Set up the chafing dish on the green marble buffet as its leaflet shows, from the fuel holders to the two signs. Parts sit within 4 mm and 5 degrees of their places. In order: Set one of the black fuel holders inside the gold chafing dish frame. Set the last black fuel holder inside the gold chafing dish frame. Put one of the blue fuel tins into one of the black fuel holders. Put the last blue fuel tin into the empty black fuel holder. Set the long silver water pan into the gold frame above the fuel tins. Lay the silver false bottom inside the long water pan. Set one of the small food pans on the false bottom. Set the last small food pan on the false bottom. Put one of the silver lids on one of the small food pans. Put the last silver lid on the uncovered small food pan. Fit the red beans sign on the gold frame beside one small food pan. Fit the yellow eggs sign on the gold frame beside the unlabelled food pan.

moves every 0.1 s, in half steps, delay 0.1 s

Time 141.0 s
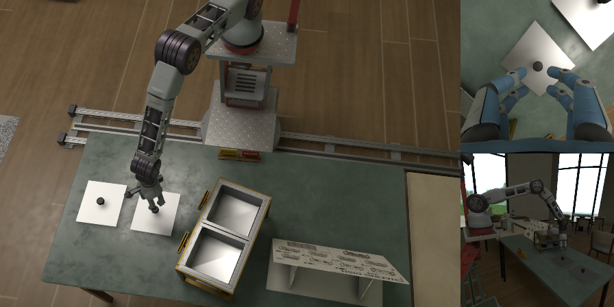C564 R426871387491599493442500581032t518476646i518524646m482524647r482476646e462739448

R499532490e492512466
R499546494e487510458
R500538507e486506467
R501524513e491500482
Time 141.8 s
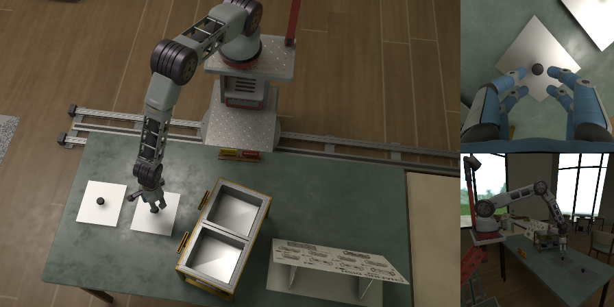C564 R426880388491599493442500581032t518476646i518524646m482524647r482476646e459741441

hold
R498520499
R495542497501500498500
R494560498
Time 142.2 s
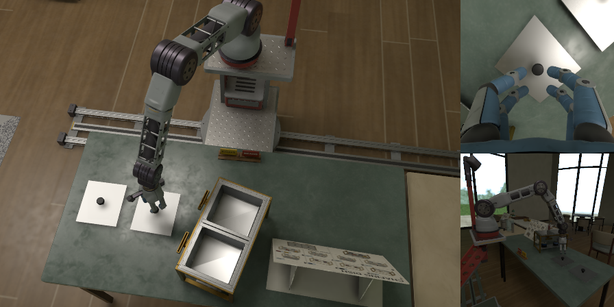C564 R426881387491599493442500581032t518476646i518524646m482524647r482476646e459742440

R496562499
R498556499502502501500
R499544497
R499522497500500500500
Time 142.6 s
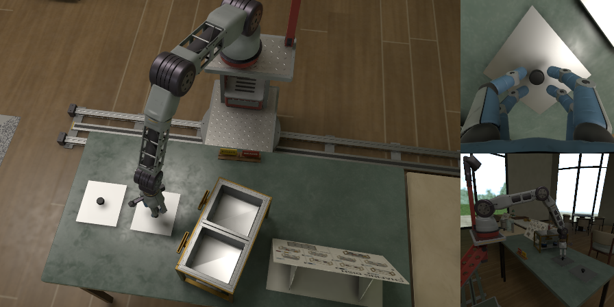C564 R425893387492600495442500582032t518476646i518524646m482524647r482476646e457753437

hold
hold
Rt500501500i500499500m500498500r500501500
Rt500504500i500496500m500495500r500504500
Rm500495500
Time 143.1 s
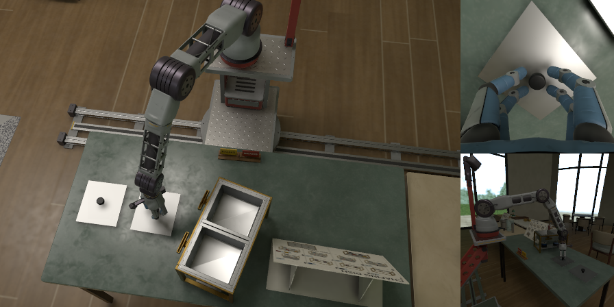C564 R425896387492600495442500582032t518476646i518524646m482524647r482477646e457755437

Rt500504500i500496500m500495500r500504500
Rt500504500i500496500m500495500r500504500
R500502500t500504500i500496500m500495500r500504500
Rt500504500i500496500m500495500r500504500
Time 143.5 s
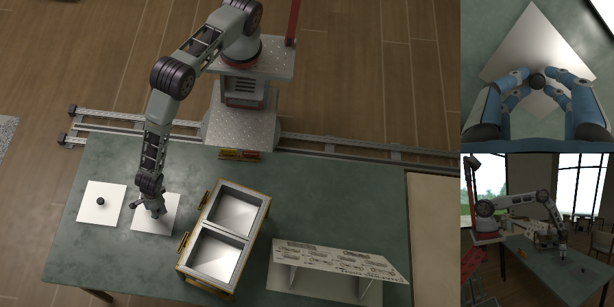C564 R425896387492600495442500582022t518481646i518519646m482518647r482481646e457755437

Rt500504500i500496500m500495499r500504500
Rt500504500i500496500m500495499r500504500
Rt500504500i500496500m500495500r500504500
Rt500504500i500496500m500501500r500504500
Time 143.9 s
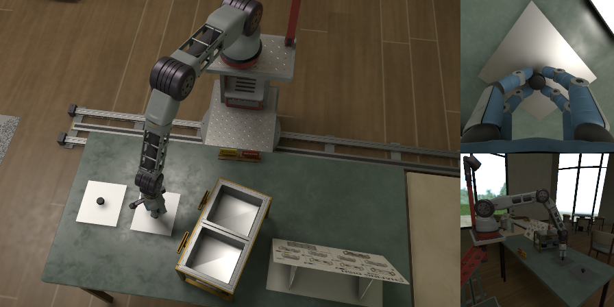C564 R425896387492600495442500582012t518486646i518515646m482512646r482486646e457755437

Rt500504500i500496500m500501500r500504500
Rt500504500i500496500r500499500
Rt500499500i500496500r500499500
Rt500501499i500498499m500497499r500503499
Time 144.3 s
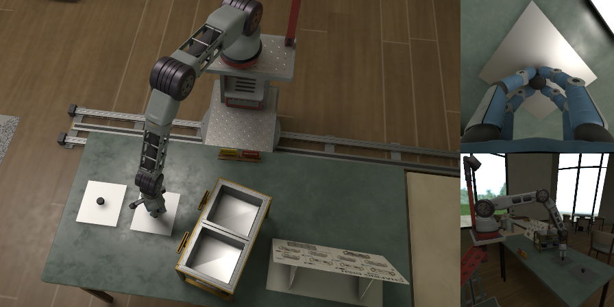C564 R425896387492600495442500582003t518491647i518510647m482513647r482488647e457755437

Rt500505498i500494497m500492497r500509497
Rt500507497i500493496m500490496r500511496
Ri500493497
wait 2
R500476500
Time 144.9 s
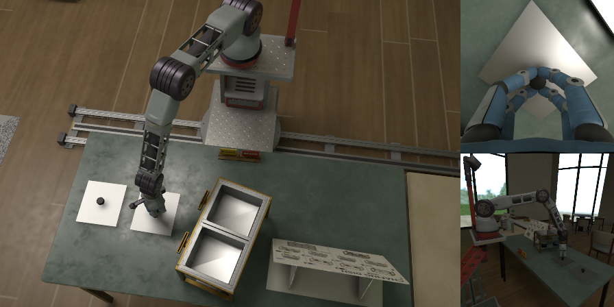C564 R425896387492600495442500582000t519493645i518508645m482508645r482492645e457755437

R500450500500498500500
R501416498499490502500
R504400498500480500500t499505498i500492497m500494497r500507497
R507386493500470500500i500491496m500492497r500509496
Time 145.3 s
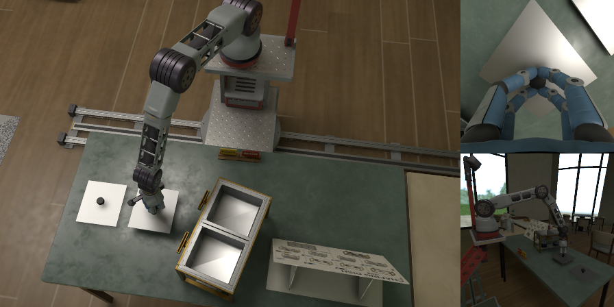C564 R425885387492599494439500579000t519494645i518508645m482508645r482493645e458748439

R513388487500464500500t499506497i500490495m500491496r500510495
R521396480500460500500
R526404476502458501500i500490496r500510496
R532414471502458501500t500506497
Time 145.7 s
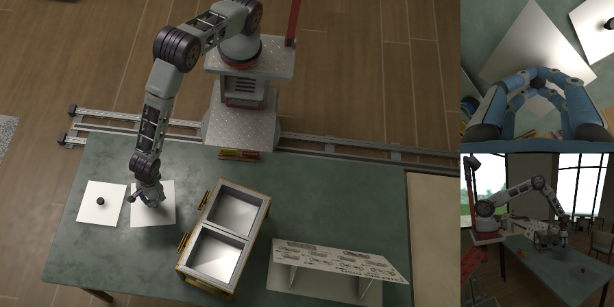C564 R428863384493599492421500561000t519494645i518507645m482507645r482494645e462731444

R538422465500460500500
R542432459500460500500
R545440455500458500500
R551448450500458500500
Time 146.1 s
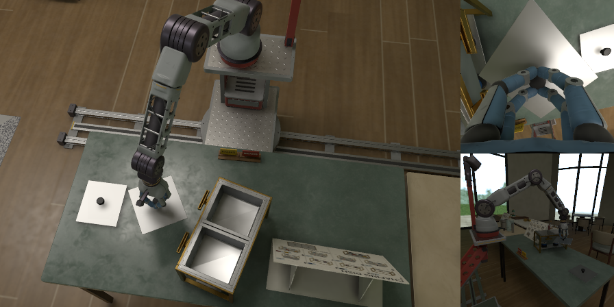C564 R436848376495599491407499536000t519494645i518507645m482507645r482494645e469723446

R552454448501460498500
R557458444500460500500
R560464444500458500500
R565470440500458500500
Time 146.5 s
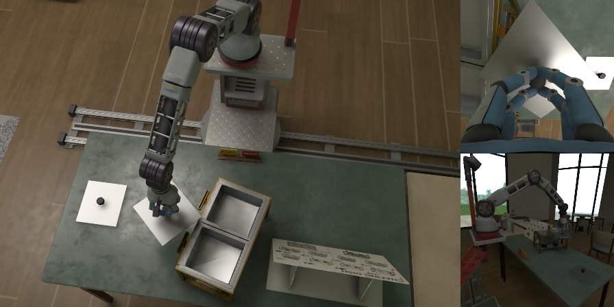C564 R447839366498599490400499507000t519494645i518507645m482507645r482494645e475721444

R570476436500460500500
R575486432500460500500
R577496432500462500500
R570512439500466500500
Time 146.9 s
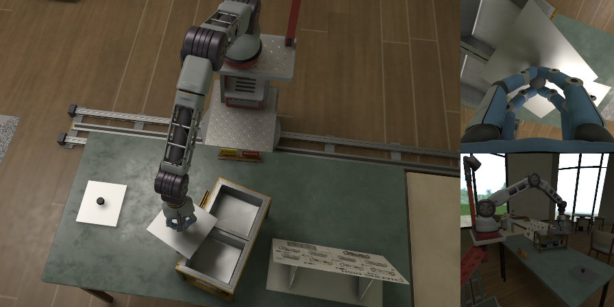C564 R461835352501600491402499478000t519494645i518507645m482507645r482494645e482725439

R561518449498474499500
R545520465498484499500
R531516475498490499500
R515508488
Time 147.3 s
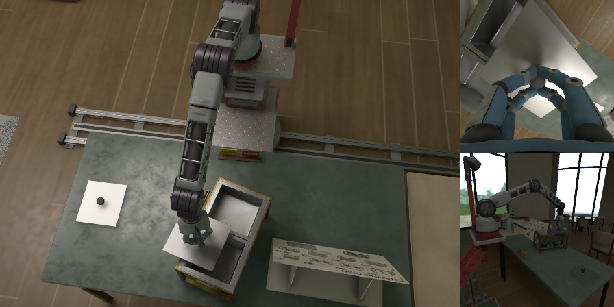C564 R472838343503600491407499463000t519494645i518507645m482507645r482494645e488734433

hold
hold
hold
hold
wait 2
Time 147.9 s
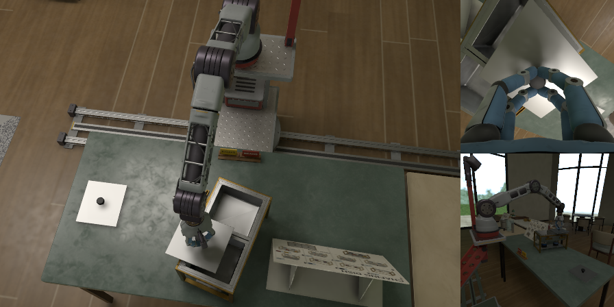C564 R473839342503599490408499462000t519494645i518507645m482507645r482494645e489736432

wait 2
R512502489
R528504476499502497500
R545508462499504494500
R548508460497504493500
R545508465
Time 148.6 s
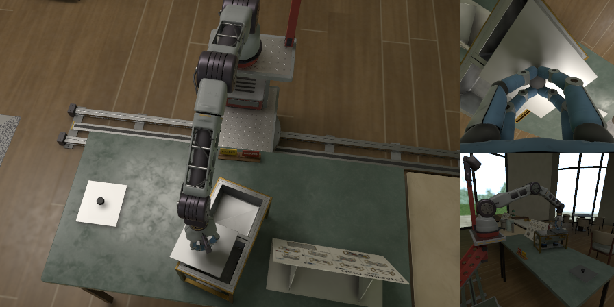C564 R478840338505599490407501463000t519494645i518507645m482507645r482494645e491740430

R533506472
R518510483
R507514493
R500516500
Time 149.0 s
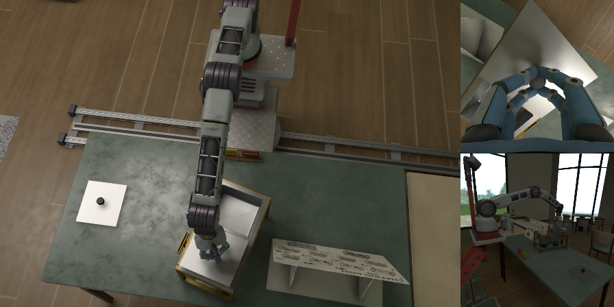C564 R485842332507599489407502464000t519494645i518507645m482507645r482494645e494747427

R499512502
R499508504
R498504506503500499500
R498504503506500502500
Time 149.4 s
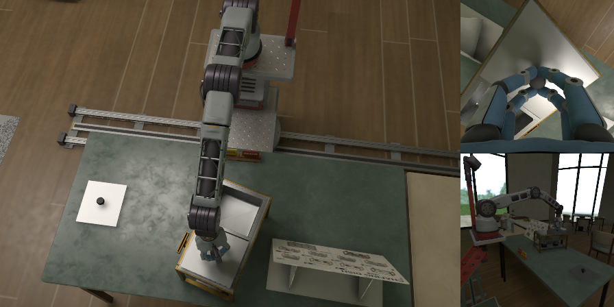C564 R485845332507599489407502464000t519494645i518507645m482507644r482494645e494748426

R498508499508500503500
R501508498508500503500
R499510497506500502500
R499510497503500502500
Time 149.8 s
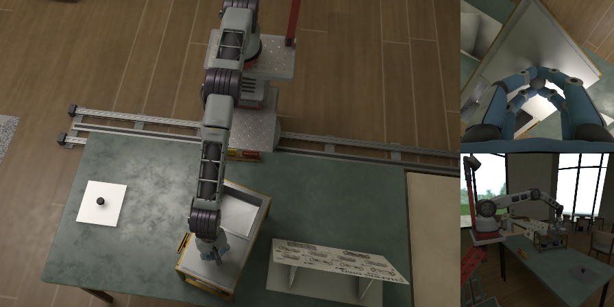C564 R485845332505600494407503464000t519494645i518507645m482507644r482494645e494752425

R500510500
hold
hold
R500494500
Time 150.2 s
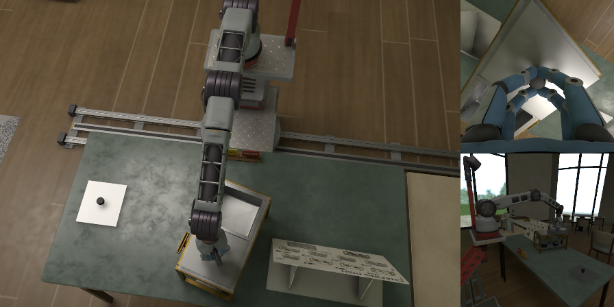C564 R485845332504600495407502464000t519494645i518507645m482506644r482494645e495753424

R499478502
R490466508
R480464515
R468478522
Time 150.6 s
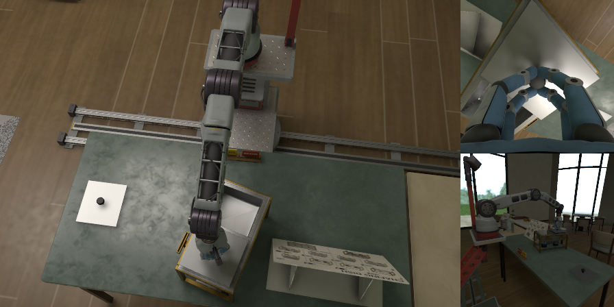C564 R484842333504600495407502464000t519494645i518507645m482507644r482494645e494751425

R465490527
R461498529
R461498529
R467498524
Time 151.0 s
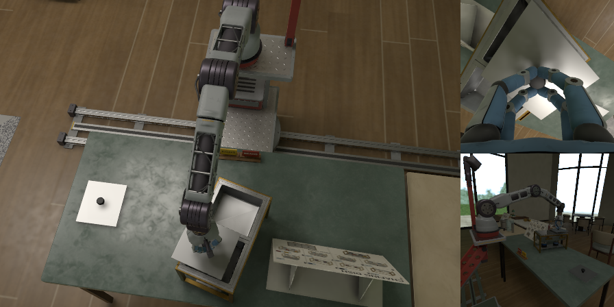C564 R478839338504600495407502464000t519494645i518507645m482507644r482494645e491743428

R478498519
R489500509
R495498504
R500500500
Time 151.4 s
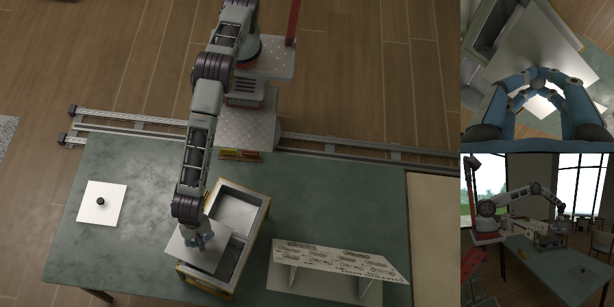C564 R473839342505600495407502464000t519494645i518507645m482507644r482494645e488740430

hold
hold
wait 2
R515500488497500498500
R530502477493500493500
